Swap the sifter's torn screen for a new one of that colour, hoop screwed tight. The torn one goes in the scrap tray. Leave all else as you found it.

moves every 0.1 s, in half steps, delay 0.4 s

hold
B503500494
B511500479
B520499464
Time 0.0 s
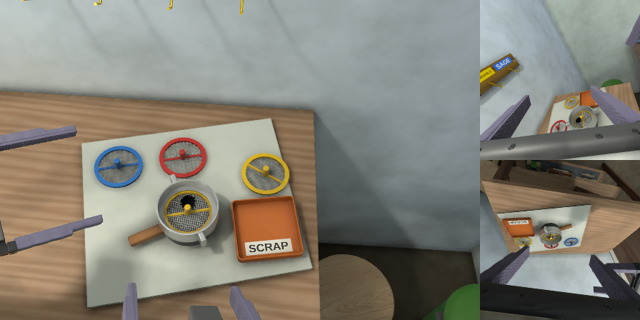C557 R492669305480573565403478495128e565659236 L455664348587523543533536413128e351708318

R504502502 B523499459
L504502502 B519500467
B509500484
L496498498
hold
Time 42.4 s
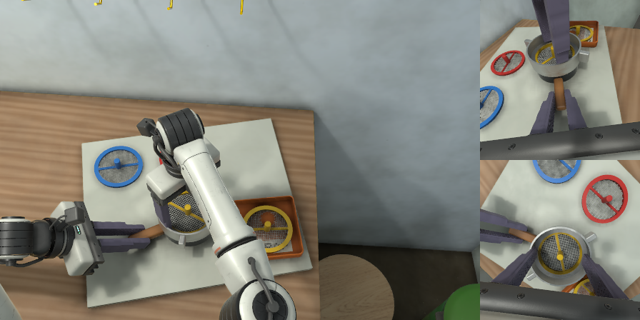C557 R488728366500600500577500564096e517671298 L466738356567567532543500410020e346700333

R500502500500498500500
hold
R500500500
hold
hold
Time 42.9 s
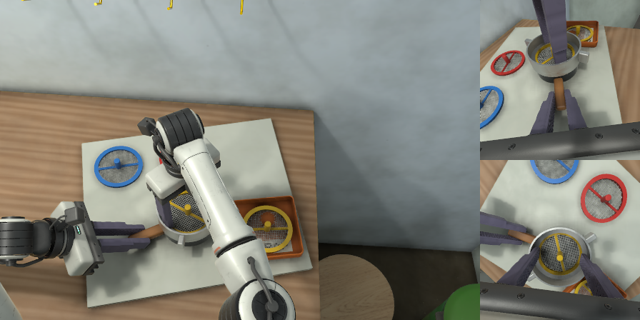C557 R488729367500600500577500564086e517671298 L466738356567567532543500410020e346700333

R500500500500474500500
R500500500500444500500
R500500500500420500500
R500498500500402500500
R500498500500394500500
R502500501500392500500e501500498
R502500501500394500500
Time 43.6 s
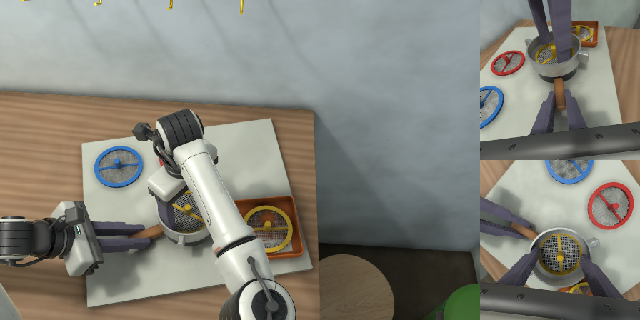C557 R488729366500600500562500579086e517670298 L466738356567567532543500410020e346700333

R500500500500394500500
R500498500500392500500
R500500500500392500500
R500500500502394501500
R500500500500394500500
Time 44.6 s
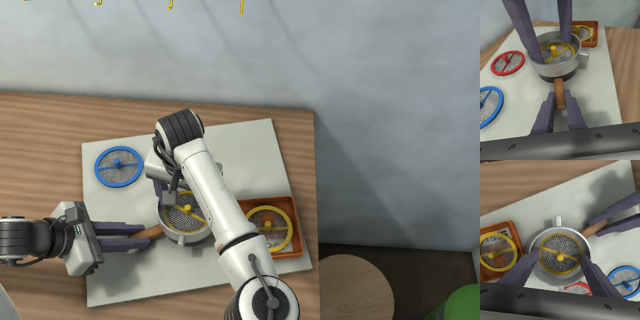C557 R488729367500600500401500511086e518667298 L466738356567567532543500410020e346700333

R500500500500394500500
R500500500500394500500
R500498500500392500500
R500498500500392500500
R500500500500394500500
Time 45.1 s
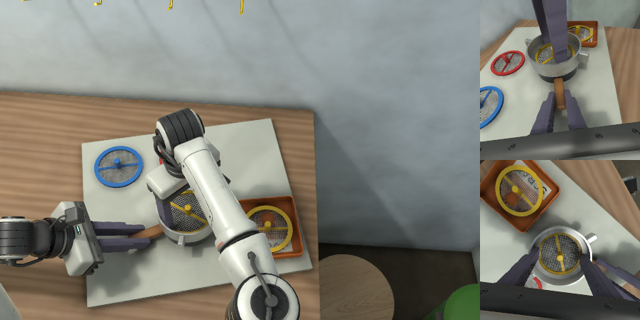C557 R488729366500600500439500421086e518665298 L466738356567567531542500409020e346700333

R500500500500394500500
R500500500500392500500
R500500500500392500500
R500500500500394500500
R500500500500394500500
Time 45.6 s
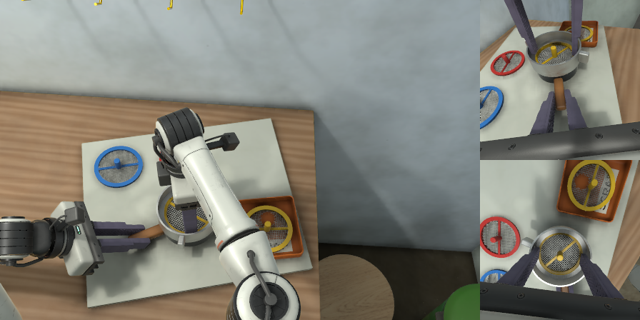C557 R488728367500600500527500404086e518664298 L466738356567567531542500409020e346700333

R500500500500396500500
R500500500500412500500
R500500500500434500518
R500500500500466500500
hold
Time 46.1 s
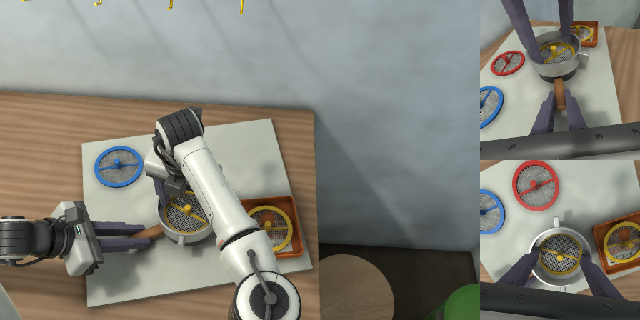C557 R488728366500600500599500484086e519663298 L466738356567567531542500409020e346700333

hold
hold
hold
hold
hold
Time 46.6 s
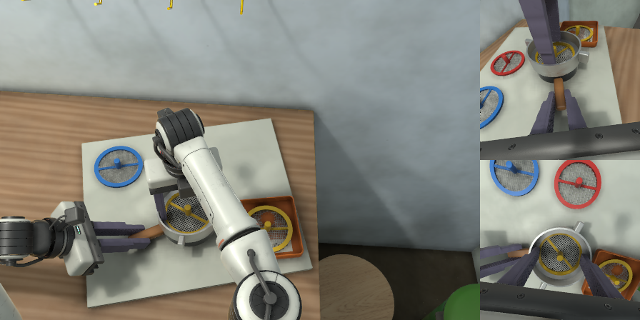C557 R488729366500600500597500524086e519663298 L466738356567567531542500409020e346700333

hold
R500500500500514500500
R500500500500530500500
R500500500500548500500
R500500500500566500500e496510503
R500500500500582500500
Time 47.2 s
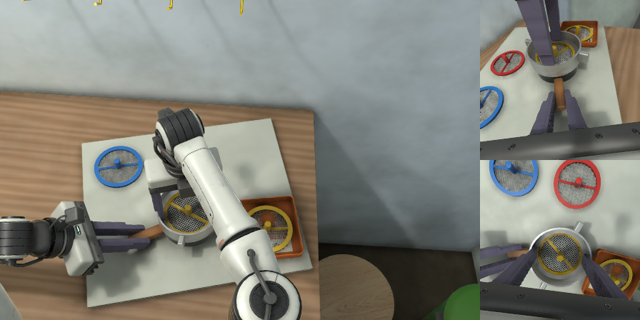C557 R488729367500600500597500523095e519663298 L466738356567567531542500409020e346700333

R500500500500594500500
R500500500500598500500
R498500499500596500500
R498500499500596500500
R498500499500598500500
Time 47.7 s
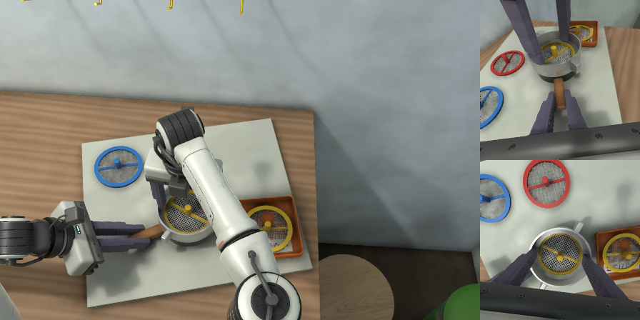C557 R488729367500600500593500463095e518665298 L466738356567567531542500409020e346700332

R498500499500598500500
R497500501500596500500
R497500501500596500500
R498500499500598500500
R500500500500598500500
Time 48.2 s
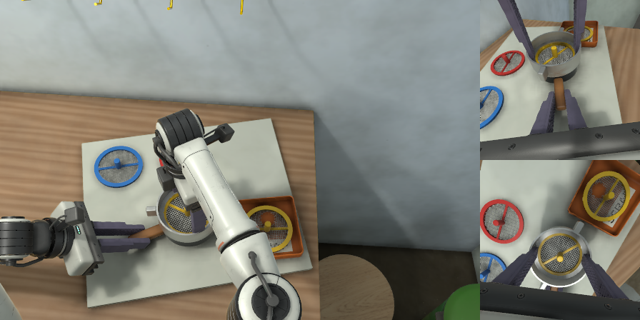C557 R488729366500600500525500403095e518665298 L466738356567567531542500409020e346700332

R500500500500598500500
R499500502500598500500
R499500502500594500500
R499500502500578500500
R500500500500560500500
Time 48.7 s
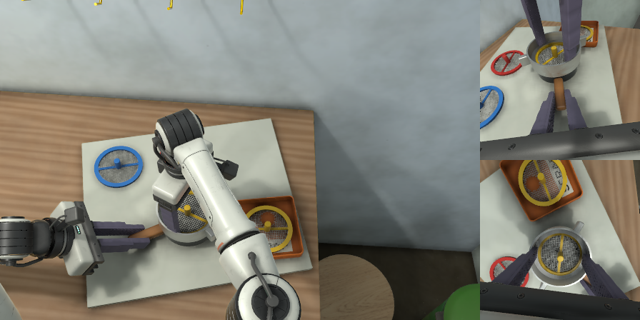C557 R488729366500600500437500423095e518666298 L466738356567567532543500410020e346700332

R500500500500552500500
R500500500500552500500
R500500500500552500500
R500500500500552500500
R501500503500556500500
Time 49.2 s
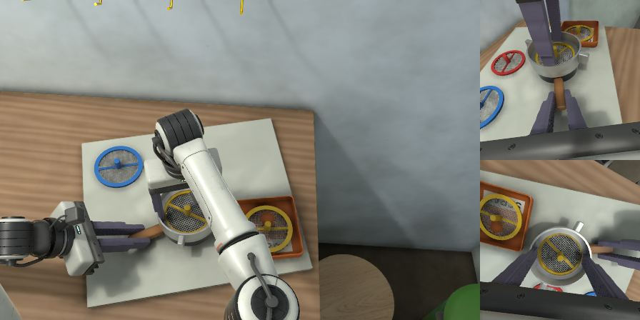C557 R488729366500600500401500486095e518667298 L466738356567567532543500410020e346700332

R500500504502486501500 L503500495498496499500
hold
R500500500
hold
hold
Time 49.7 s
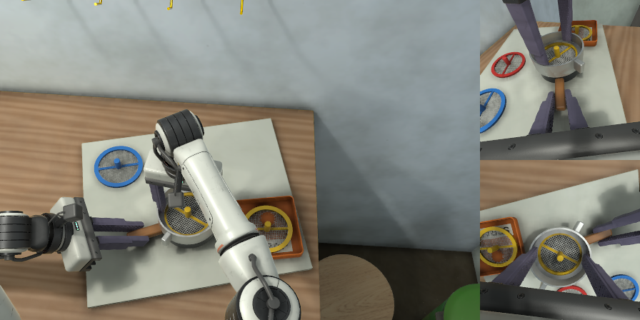C557 R488729365500600499402501521095e518667297 L465738357568567529539501408021e345698333

R499500497498504499500
R499500497498510499500
R500500500500508500500
hold
hold
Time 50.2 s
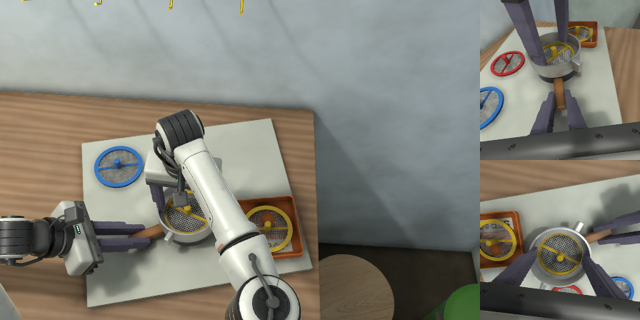C557 R488729366500600500401500513095e518667298 L466738356568567531542500409020e345700332

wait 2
R500500500500504500490
R500500500500504500490
R500500500500504500490
R497500501500504500490
L500500500
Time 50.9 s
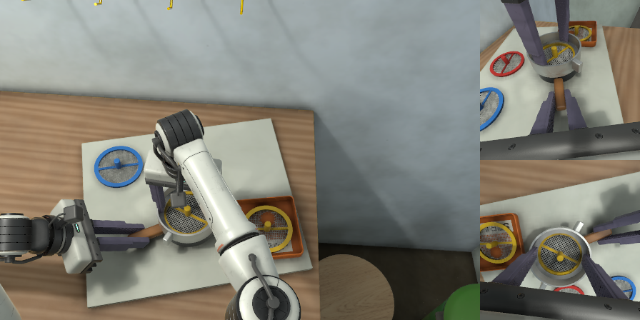C557 R488729366500600500401500515095e518667297 L466738356568567530540500409020e345699333

hold
hold
hold
hold
hold
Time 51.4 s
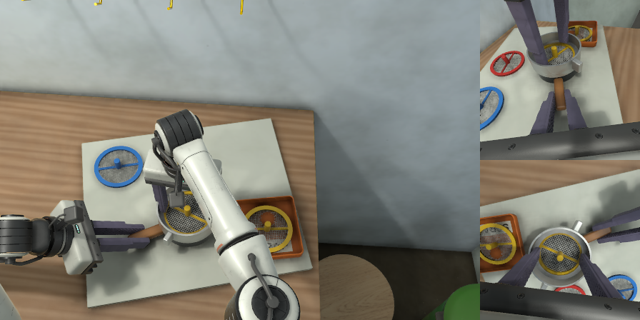C557 R488729366500600500402500518077e518667298 L466738356568567531541500409020e345699332

R500482500 L500500500500500500530
R500464500
R501450498
R505444498500500500540 L498496499
R520440497500500500540 L483474493
R532444495500500500540 L465450485500500500540
R536454492500500500540 L452432479500500500540
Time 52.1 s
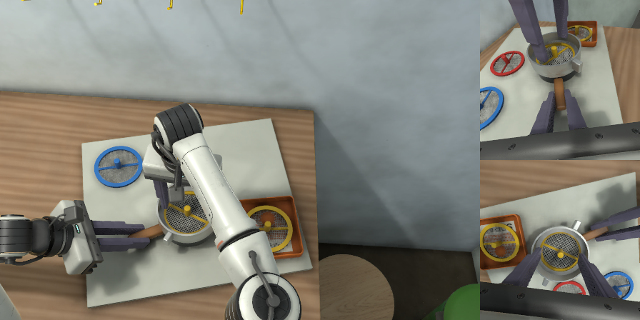C557 R488722366500600500402500518077e518663298 L466738356568567531541500409021e345699332

R536462492500500500526 L447426476499500502529
R528470495 L454436480
R521478495 L467454484500500500500
R511490497 L483476493
R504498500
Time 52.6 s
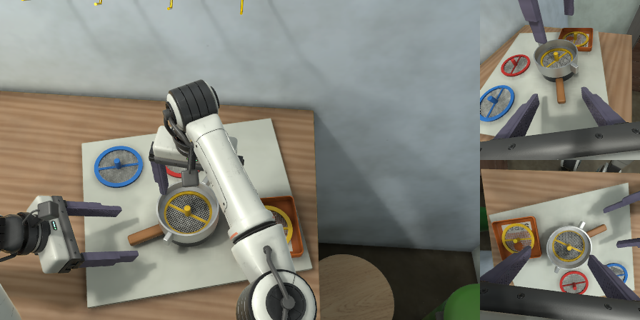C557 R496708365500600500402500518128e523656296 L456724352567567531541500409100e336690332

L500500500
hold
hold
hold
hold
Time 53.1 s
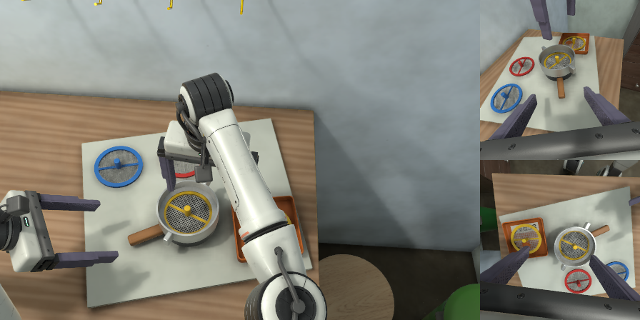C557 R499705364500600500402500518128e524655295 L451717350567567531541500409100e332685331

hold
hold
hold
hold
hold
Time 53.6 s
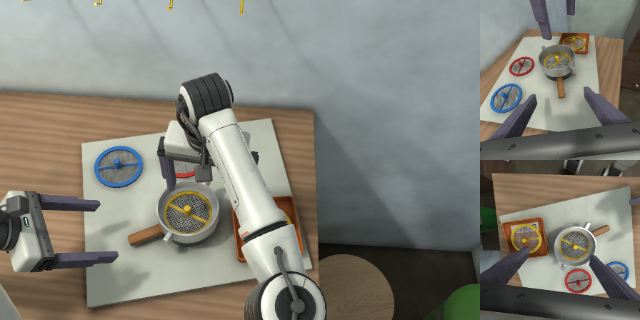C557 R499705364500600500402500518128e524655295 L451718350567567531541500409100e332685331

hold
hold
hold
hold
hold
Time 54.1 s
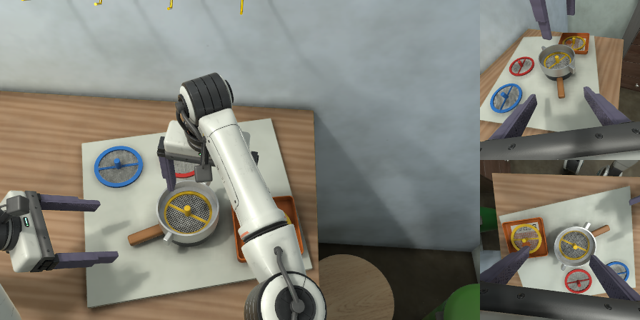C557 R499705364500600500402500518128e524655295 L451718350567567531541500409100e332685331

done
